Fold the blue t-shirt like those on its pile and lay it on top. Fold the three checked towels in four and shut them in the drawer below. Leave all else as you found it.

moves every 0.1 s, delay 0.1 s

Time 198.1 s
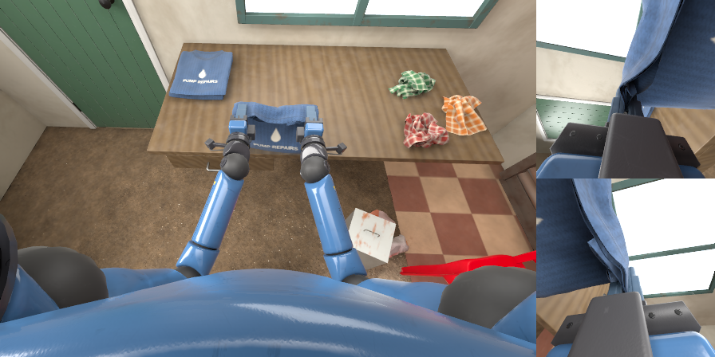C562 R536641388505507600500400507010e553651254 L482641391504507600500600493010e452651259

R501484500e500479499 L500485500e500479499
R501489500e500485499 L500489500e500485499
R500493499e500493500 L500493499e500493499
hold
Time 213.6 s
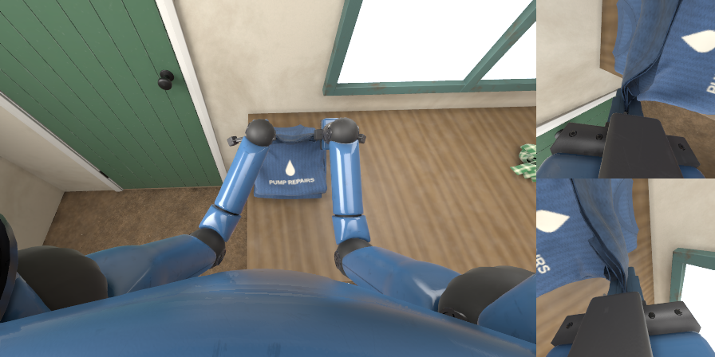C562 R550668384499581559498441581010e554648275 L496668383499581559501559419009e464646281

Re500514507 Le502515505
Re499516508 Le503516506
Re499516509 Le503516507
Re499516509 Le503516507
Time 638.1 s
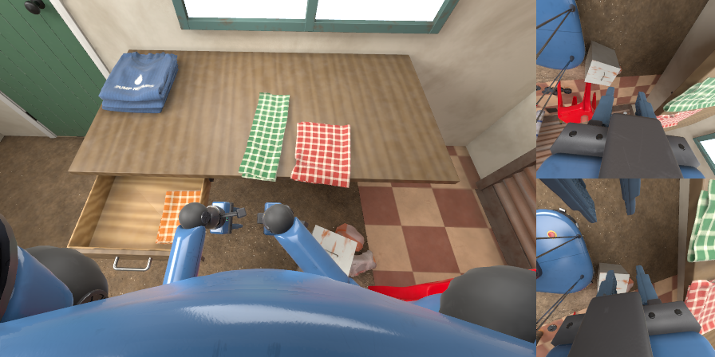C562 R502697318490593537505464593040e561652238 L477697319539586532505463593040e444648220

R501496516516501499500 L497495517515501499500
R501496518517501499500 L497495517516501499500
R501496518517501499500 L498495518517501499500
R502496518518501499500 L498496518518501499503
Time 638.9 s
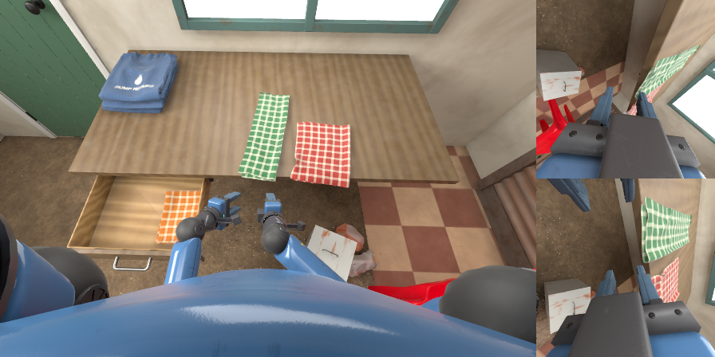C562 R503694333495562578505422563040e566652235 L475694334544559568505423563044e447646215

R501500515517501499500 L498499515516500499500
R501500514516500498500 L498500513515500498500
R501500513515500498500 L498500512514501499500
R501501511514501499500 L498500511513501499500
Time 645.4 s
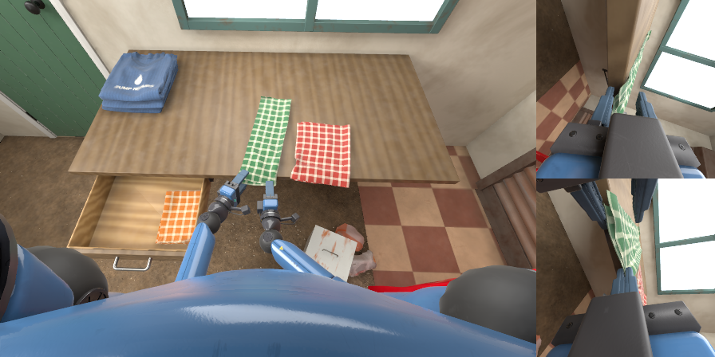C562 R503699352498517598502402517003e555653244 L481698359547520586502402521041e447652237

L500499499
hold
L500500499
hold
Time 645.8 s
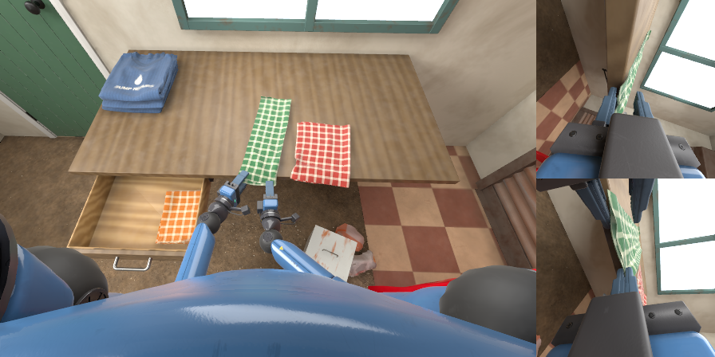C562 R503699352498517598502402517003e555653244 L481697359547520586502402521024e447652236

hold
L500500500500500500491
L500501500
L500502499500500500493
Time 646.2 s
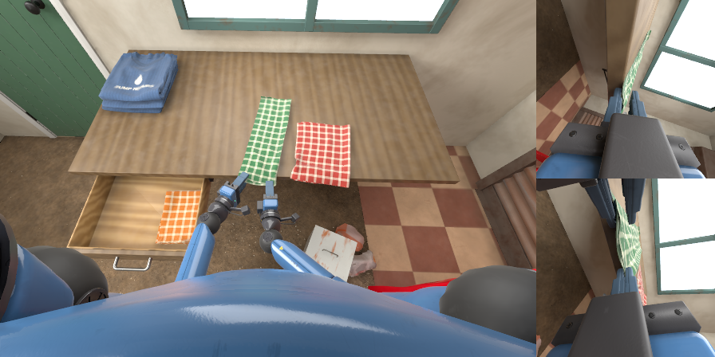C562 R503699352498517598502402517003e555653244 L481697359547520586502402521015e447652236

L500502499
L500502499500500500495
L500502499
hold
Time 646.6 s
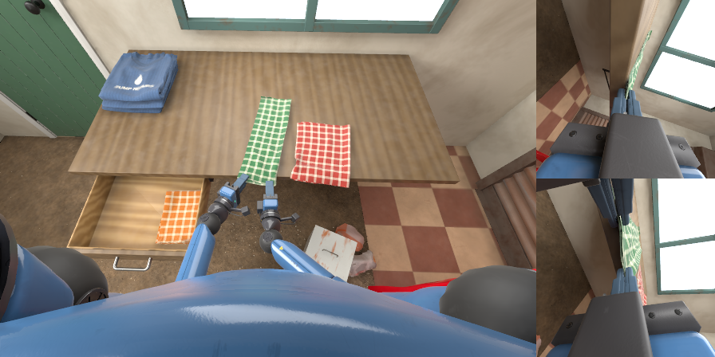C562 R503699352498517598502402517003e555653244 L481698359547520586502402521006e447652236

hold
hold
R501493500498499501500 L500495498498499500500
R501486500495497501500 L500488496496497501500
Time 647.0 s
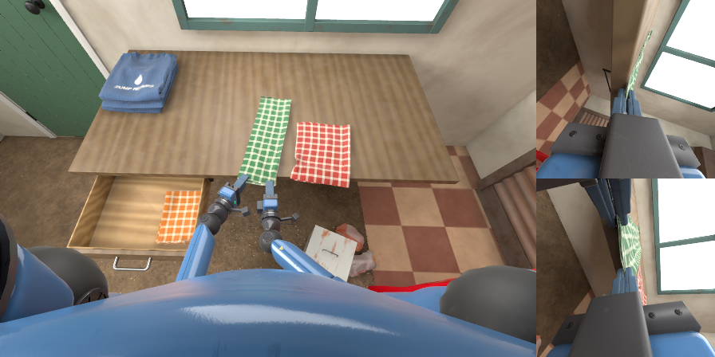C562 R503698352498519598502402519003e556653243 L481698358546521586502403522006e447652235

R500483500493496501500 L500484494495496501500
R500482500493496501500 L500483494494496501500
R500483500493496501500 L500484495494496501500
R500484500494496501500 L499484497495496501500
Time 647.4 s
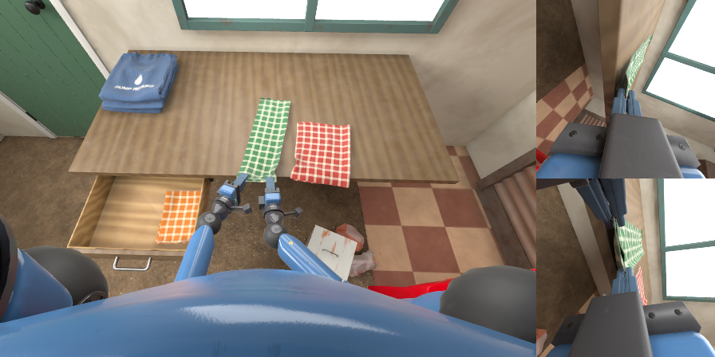C562 R503690353492529595502404529003e560653239 L481691356541529587502405530006e445651230

R499484500494496501500 L499484497495496501500
R499480499493497501500 L499481497494497500500
R500475499493497501500 L498477496493497500500
R499472498493498500500 L498473496493498501500
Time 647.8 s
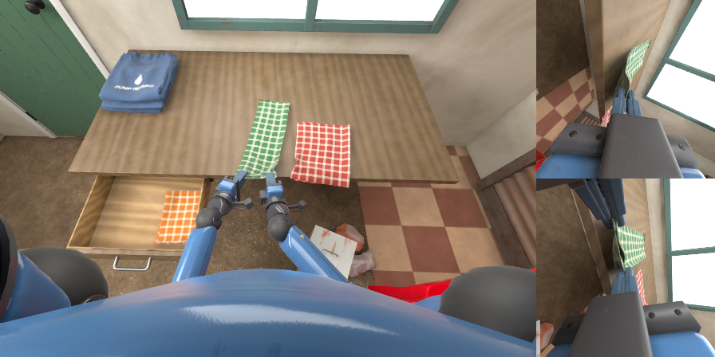C562 R503681352486538591502408539003e562652237 L480682354536537586501408539006e443650226

R498470497493499500500 L498471497493499501500
R497469497493500500500 L497470497493500500500
R497469497493500500500 L497469498493500500500
R498469497493500500500 L498469498493500500500
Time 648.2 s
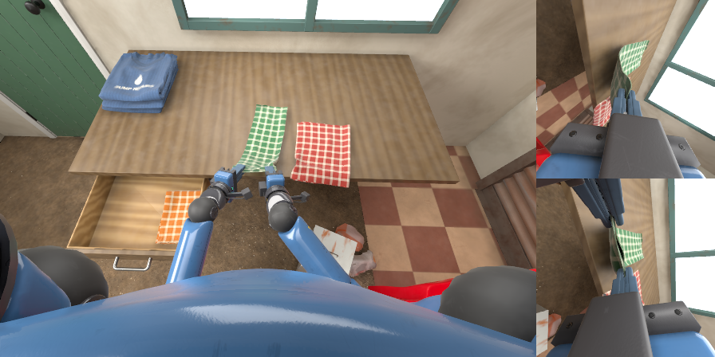C562 R502668351485547587502412548003e560652238 L479669353535546582502412548006e444650227

R499469497493500500500 L499468498493500500500
R499468498493500500500 L499468497493500500500
R499468498494501500500 L499469498494500500500
R499469498494501500500 L500470498494500500500
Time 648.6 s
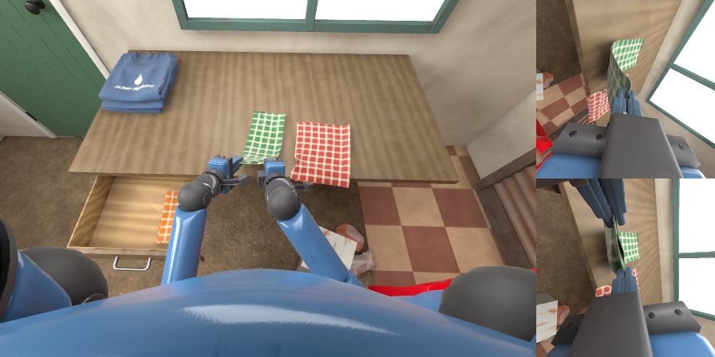C562 R502654350485556582502418557003e556653244 L479655352535554577502418557006e445651233

R499470498494500500500 L500470498494500500500
R500471498494500500500 L501471498494500500500
R501472499495500500500 L501472498495500501500
R500473499495500500500 L500474498495501501500
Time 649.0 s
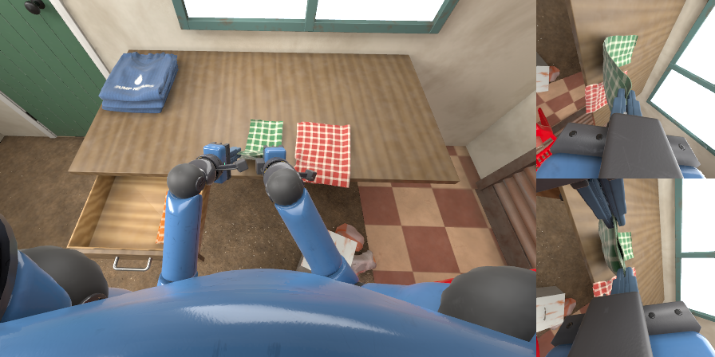C562 R502641349485563577502423563003e549652252 L479642351535560572502423563006e447653244

R500475499495500500500 L500475498495501500500
R500477499496500501500 L500477499496500500500
R500479499496500500500 L500480499496500500500
R500482499496500500500 L501482499496500500500
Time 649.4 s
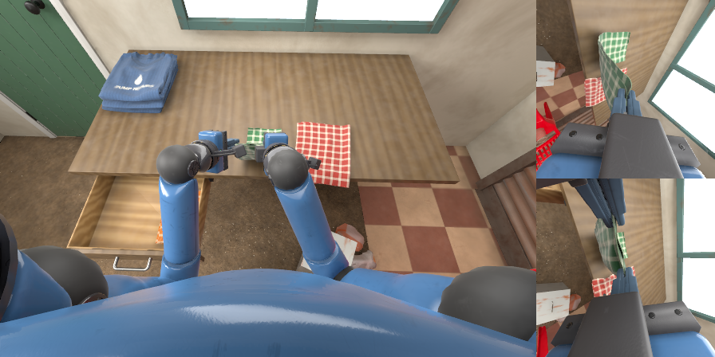C562 R502631348485567572502427568003e543650262 L479632350535565568503427568006e449652256

R500484499497501500500 L500484499497500500500
R500489499498501500500 L500489500498500500500
hold
hold
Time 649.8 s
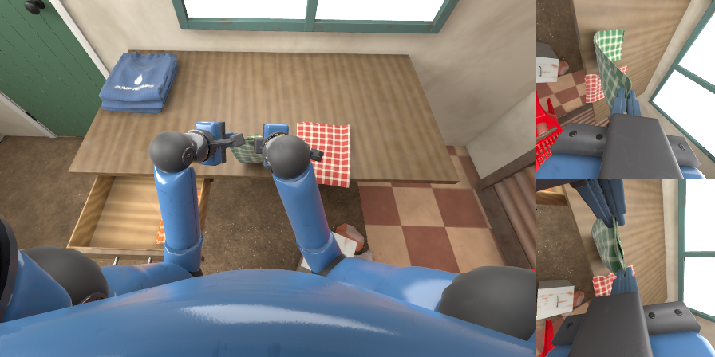C562 R501626348485570570503429571003e539648267 L479628350535567566503429571006e450652263

R500500500
hold
hold
hold
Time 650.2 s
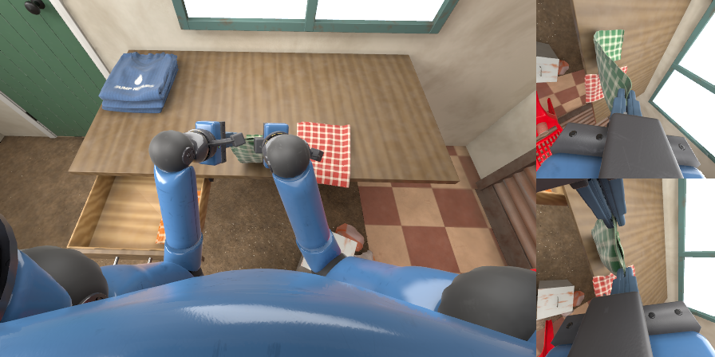C562 R501626348485570570503429571003e539648267 L479628350535567566503429571006e450652263

R501500500
R501500500 L500500499
R500500500
hold
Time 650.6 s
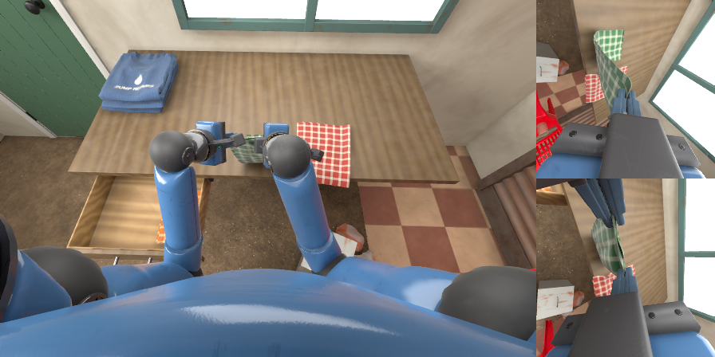C562 R502626348485570570503429571003e539648267 L479628350535567566503429571006e450652263

hold
R500499500 L500499500
R500495500e500496500 L500495500e500495501
R500489500e501489500 L500489500e500489500
R500483500e501483499 L500483500e500482500
